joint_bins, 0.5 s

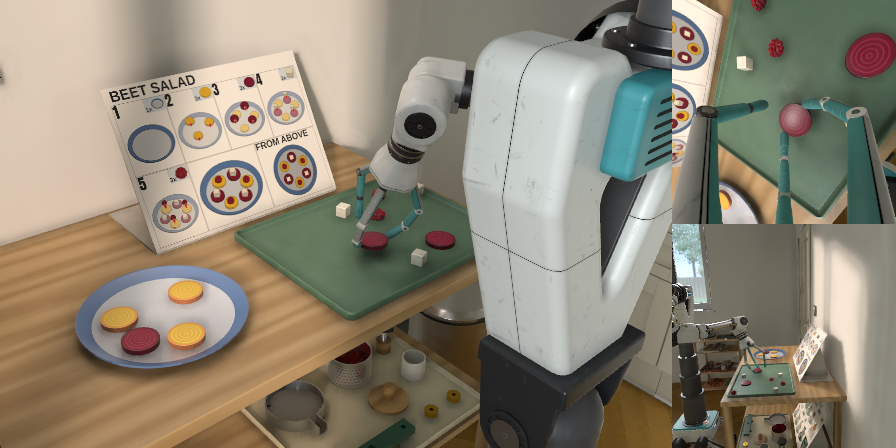R joints 34 57 -43 109 -136 78 49, 548 -285 49, 42 -7 -91, -89 14 -42, 60, tips 0 -34 199, 32 20 200, -32 19 200. Torso joints 473. Base. Camera -251 497 686, 65 -58 -49, -65 -76 2

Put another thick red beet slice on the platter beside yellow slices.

128 128 128 128 128 128 128 64 128 128 128 126 127 128 130 127 128 128 128 128 128
